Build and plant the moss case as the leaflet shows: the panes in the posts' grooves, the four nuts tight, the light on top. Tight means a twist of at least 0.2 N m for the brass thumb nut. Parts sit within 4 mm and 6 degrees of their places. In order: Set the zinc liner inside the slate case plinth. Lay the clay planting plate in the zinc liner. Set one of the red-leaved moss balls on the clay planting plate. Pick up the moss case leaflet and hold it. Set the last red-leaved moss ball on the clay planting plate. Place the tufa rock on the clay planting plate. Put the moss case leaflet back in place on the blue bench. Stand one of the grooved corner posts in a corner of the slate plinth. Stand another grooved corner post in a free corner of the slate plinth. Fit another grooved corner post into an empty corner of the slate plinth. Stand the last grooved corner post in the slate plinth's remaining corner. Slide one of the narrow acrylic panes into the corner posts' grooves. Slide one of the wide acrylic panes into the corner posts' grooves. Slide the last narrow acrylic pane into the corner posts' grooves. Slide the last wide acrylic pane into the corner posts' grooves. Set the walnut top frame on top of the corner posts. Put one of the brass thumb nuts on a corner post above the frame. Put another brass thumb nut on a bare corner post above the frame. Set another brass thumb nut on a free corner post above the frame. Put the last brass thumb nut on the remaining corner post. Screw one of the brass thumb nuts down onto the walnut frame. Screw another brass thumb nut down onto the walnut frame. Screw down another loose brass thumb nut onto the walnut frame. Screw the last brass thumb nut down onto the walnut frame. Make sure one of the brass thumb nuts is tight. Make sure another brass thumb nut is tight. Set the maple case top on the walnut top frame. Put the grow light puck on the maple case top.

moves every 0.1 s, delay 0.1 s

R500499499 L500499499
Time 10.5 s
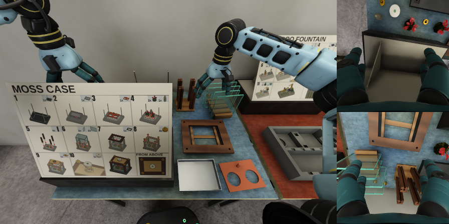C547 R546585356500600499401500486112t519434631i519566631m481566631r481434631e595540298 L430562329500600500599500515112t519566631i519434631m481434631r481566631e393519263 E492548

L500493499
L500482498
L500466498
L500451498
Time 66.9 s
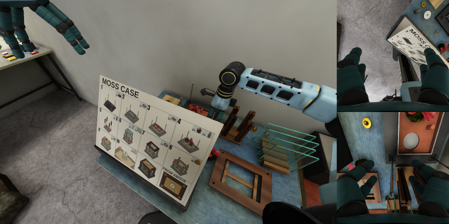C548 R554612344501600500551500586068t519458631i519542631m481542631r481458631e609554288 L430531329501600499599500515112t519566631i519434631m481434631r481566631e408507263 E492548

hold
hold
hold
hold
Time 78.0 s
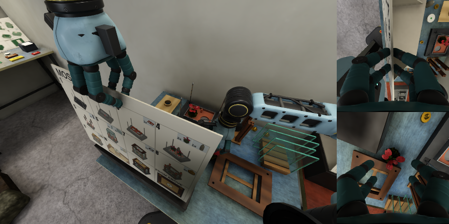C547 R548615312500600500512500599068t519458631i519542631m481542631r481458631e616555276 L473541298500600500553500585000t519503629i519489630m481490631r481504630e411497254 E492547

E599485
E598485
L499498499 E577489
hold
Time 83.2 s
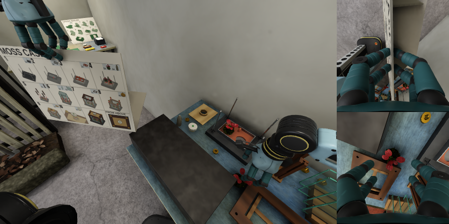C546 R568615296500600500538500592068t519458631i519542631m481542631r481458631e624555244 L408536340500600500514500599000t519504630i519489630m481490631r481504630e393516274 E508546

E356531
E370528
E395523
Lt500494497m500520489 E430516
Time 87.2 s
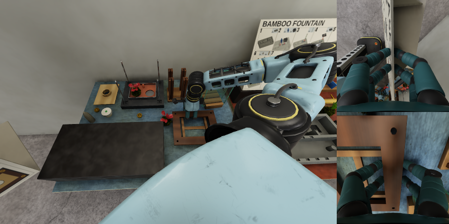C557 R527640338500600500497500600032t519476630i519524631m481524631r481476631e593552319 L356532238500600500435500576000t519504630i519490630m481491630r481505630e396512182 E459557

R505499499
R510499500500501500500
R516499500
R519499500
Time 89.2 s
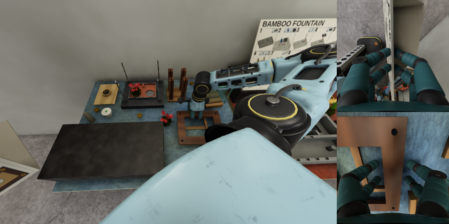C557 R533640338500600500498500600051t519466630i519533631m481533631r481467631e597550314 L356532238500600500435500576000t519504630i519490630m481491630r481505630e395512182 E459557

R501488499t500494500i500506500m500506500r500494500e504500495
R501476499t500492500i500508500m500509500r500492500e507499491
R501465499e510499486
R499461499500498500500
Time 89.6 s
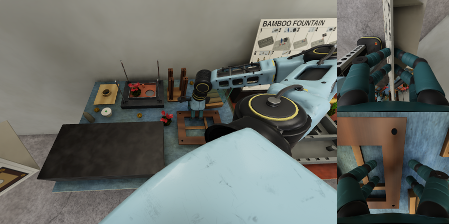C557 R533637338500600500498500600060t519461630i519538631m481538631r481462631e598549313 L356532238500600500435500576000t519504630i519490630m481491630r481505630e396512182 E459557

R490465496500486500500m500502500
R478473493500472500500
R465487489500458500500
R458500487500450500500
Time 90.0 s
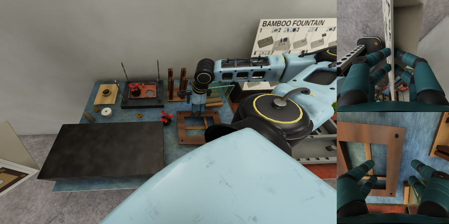C557 R530626337500600500485500599067t519458630i519541631m481542631r481459631e599549311 L356532238500600500435500576000t519504630i519490630m481491630r481505630e395512183 E459557

R461511487500453500500
R469515489500462500500
R481512493500476500500
Lm500520488
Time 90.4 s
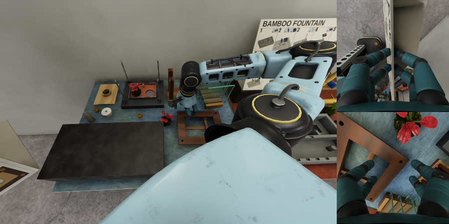C557 R517627333500600500439500579067t519458630i519541631m481542631r481459631e591552321 L356532238500600500435500576000t519504630i519490630m481491630r481505630e396512182 E459557

hold
hold
hold
hold
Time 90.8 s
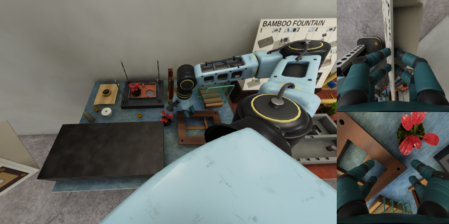C557 R515629333500600500431500572067t519458630i519541631m481542631r481459631e588553324 L356532238500600500435500576000t519504630i519490630m481491630r481505630e396512182 E459557

hold
R501500500
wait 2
R501497500e499497501 L501496499e500496501
R501491500e499490501 L501489499e500489501
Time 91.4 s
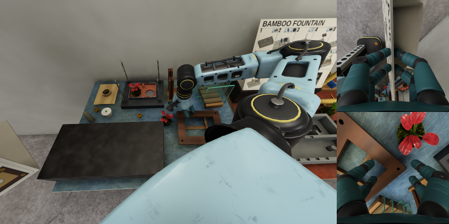C557 R515629333500600500431500572067t519458630i519541631m481542631r481459631e588553324 L356532238500600500435500576000t519504630i519490630m481491630r481505630e396512182 E459557

R501481500e500481500 L502480499e500480501
R501473499e500475500 L502472499e501473502
R501468499e500472500 L502467499e501470503
R501469499e500472500 L501468499e500470503
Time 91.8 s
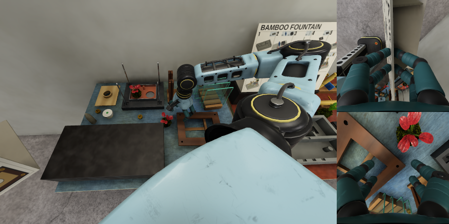C557 R515629333500600500431500572067t519458630i519541631m481542631r481459631e588553323 L356532238500600500435500576000t519504630i519490630m481491630r481505630e396512182 E459557

R501475500e499473501 L501473499e499473500
R501485500e498481501 Le499482499
hold
hold
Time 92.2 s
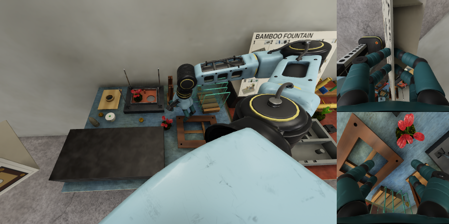C557 R515629333500600500431500572067t519458630i519541631m481542631r481459631e588553324 L356532238500600500435500576000t519504630i519490630m481491630r481505630e396512182 E459557

hold
R501499499
hold
hold
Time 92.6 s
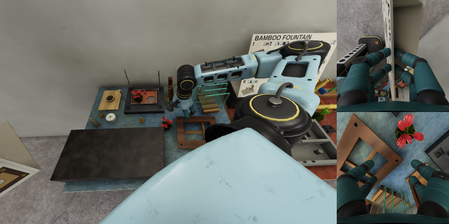C557 R515630333500600500431500572067t519458630i519541631m481542631r481459631e588553324 L356533238500600500435500576000t519504630i519490630m481491630r481505630e396512182 E459557

R493492496500490500500
R483485493500479500500
R470482489500463500500
R460485487500453500500e465504527
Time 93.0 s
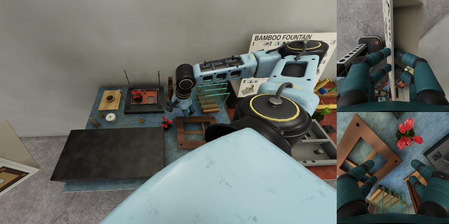C557 R513628332500600500425500566067t519458630i519541631m481542631r481459631e587553325 L356533238500600500435500576000t519504630i519490630m481491630r481505630e396512182 E459557

R459496486500451500500e460506527
R464507488500456500500e461504524
R477519491500470500500e470506516
R488524495e482508509
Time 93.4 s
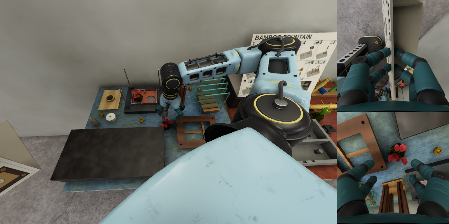C557 R500625328500600500402500521067t519458630i519541631m481542631r481459631e575555333 L356533238500600500435500576000t519504630i519490630m481491630r481505630e396512182 E459557

R497519498
hold
hold
hold
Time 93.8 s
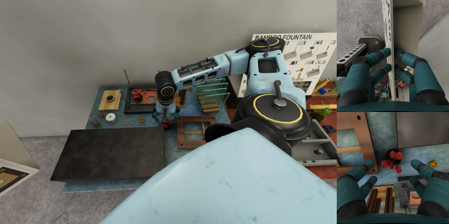C557 R497632327500600500400500507067t519458630i519541631m481542631r481459631e571557335 L356533238500600500435500576000t519504630i519490630m481491630r481505630e396512182 E459557

hold
R500511500
R500522501
R500528501
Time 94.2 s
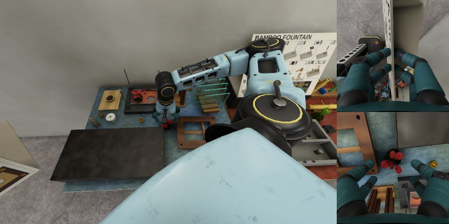C557 R497632327500600500400500507067t519458630i519541631m481542631r481459631e571557335 L356533238500600500435500576000t519504630i519490630m481491630r481505630e396512182 E459557

R500527501501499501500 L502498500
R501525499
R501524499
R501524499
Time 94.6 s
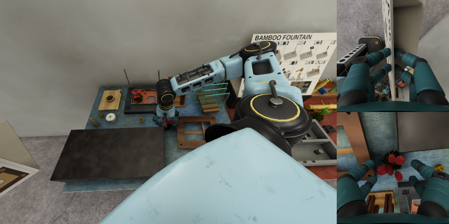C557 R497642328500600500400500506067t519458630i519541631m481542631r481459631e569560336 L356533238500600500435500576000t519504630i519490630m481491630r481505630e396512182 E459557

R501523500
R501523500
R501521499
R501515499
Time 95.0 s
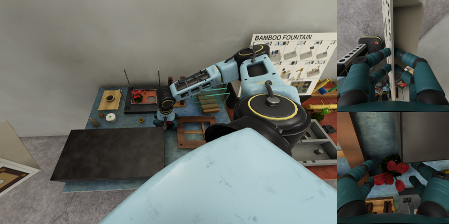C557 R497649328500600500400500506067t519458630i519541631m481542631r481459631e567563336 L356532238500600500435500576000t519504630i519490630m481491630r481505630e396512182 E459557

hold
hold
hold
hold
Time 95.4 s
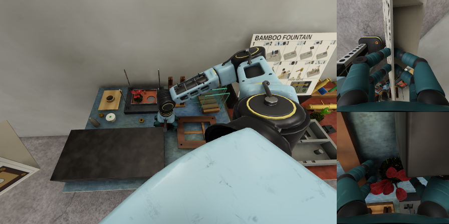C557 R497653328500600501400500506067t519458630i519541631m481542631r481459631e566565336 L356532238500600500435500576000t519504630i519490630m481491630r481505630e396512182 E459557

Rt500513500i500487500m500488500r500512500
R501500500
Rt500513500i500488500m500488500r500512500
Rt500512500i500488500m500488500r500512500
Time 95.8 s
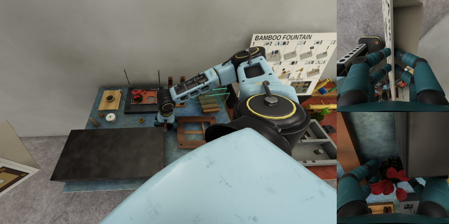C557 R497653328500600501400500506050t519468631i519533631m481535631r481466631e566565336 L356532238500600500435500576000t519504630i519490630m481491630r481505630e396512182 E459557

Rt500501500i500499500m500498500r500502500
Rt500503500i500493499m500493499r500507499
Rt500505499i500490498m500490498r500510498
Rt500508498i500488497m500489497r500511497
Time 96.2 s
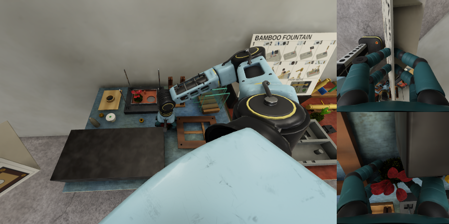C557 R497653328500600501400500506035t519475631i519526631m481527631r481474631e566565336 L356532238500600500435500576000t519504630i519490630m481491630r481505630e396512182 E459557

hold
Rm500491498r500510498
hold
Rt500505499
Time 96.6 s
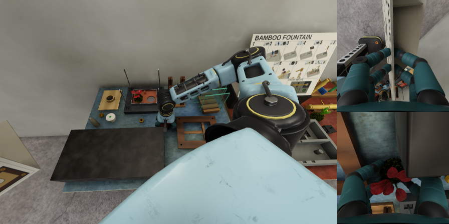C557 R497653328500600501400500506029t519477630i519523630m481524630r481476631e566565336 L356532238500600500435500576000t519504630i519490630m481491630r481505630e396512182 E459557

Rr500509497
hold
hold
R500486500500501500500m500490497r500510497
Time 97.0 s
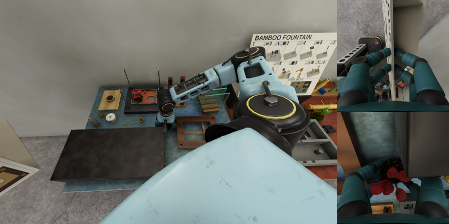C557 R497653328500600501400500506029t519477630i519523630m481524631r481477631e566565336 L356532238500600500435500576000t519504630i519490630m481491630r481505630e396512182 E459557

R496471501500504500500
R484456507500512500500e495486505
R471450513500523500500e482486509
R456451522499534500500
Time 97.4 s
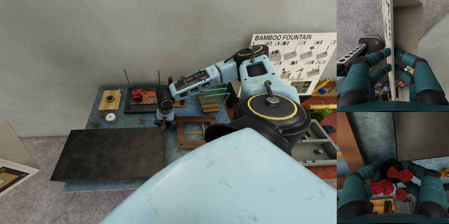C557 R495646328500600501401500510029t519477630i519523630m481524630r481477631e566562336 L356532238500600500435500576000t519504630i519490630m481491630r481505630e396512182 E459557

R448457532499545500500
R448469545499554500500
R454479556500560500500
R468487565500563501500e463499505
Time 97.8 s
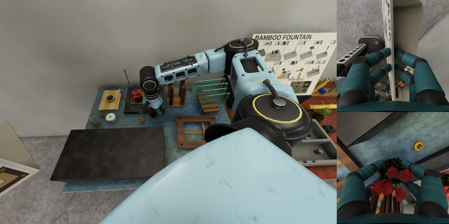C557 R480632338500600500415500553029t519477630i519523630m481524630r481477631e555560340 L356532238500600500435500576000t519504630i519490630m481491630r481505630e396512182 E459557

R481491572501563501500
R496498573501557501500
R506507568501549501500
R509519548501534501500
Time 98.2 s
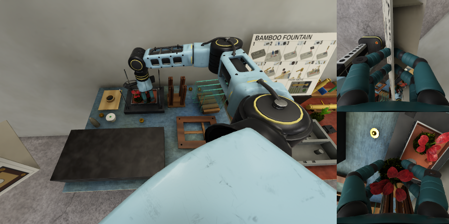C557 R471629360501600499468501595029t519477630i519523630m481524630r481477631e544560341 L356532238500600500435500576000t519504630i519490630m481491630r481505630e396512182 E459557

R508527528502519500500
R505523512502508500500
hold
hold
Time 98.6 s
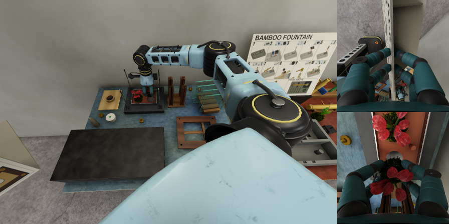C557 R473635372500600499498501600029t519477630i519523630m481524630r481477631e541563341 L356532237500600500435500576000t519504630i519490630m481491630r481505630e396512182 E459557

hold
hold
hold
R501509499500499500500
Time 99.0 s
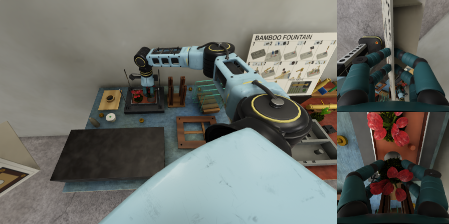C557 R473637373500600500498500600029t519477630i519523630m481524630r481477631e541563341 L356532238500600500435500576000t519504630i519490630m481491630r481505630e396512182 E459557

R500518499
R500523499
R500522500
R501518500
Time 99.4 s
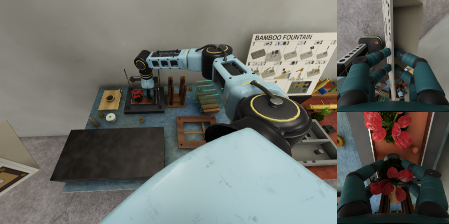C557 R473641373500600500498500600029t519477630i519523630m481524630r481477631e540565340 L356532238500600500435500576000t519504630i519490630m481491630r481505630e396512182 E459557

R501514500
R501509499 Li500514493m500519489r500485492
hold
hold
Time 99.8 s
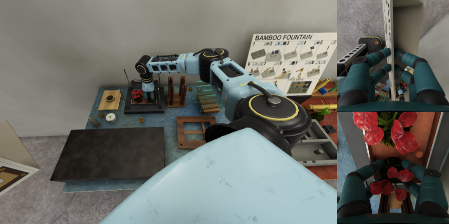C557 R473647373500600500498500600029t519477630i519523630m481524630r481477631e538568340 L356532238500600500435500576000t519504630i519490630m481491630r481505630e396512182 E459557

hold
Rt500504499i500493498m500493498r500508498
R501499500t500501500i500498500m500498500r500503500
R501497500t500499500i500501500m500501500r500499500
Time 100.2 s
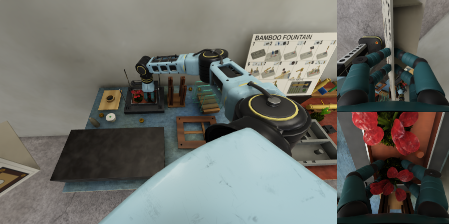C557 R473647373500600500498500600029t519477630i519523630m481524630r481477631e538568340 L356532238500600500435500576000t519504630i519490630m481491630r481505630e396512182 E459557

R501496500t500497500i500503500m500503500r500497500
R501494499t500495500i500505500m500505500r500495500e499494501
R502492499t500483500i500518500m500517500r500482500
R502491499i500516500m500515500r500484500
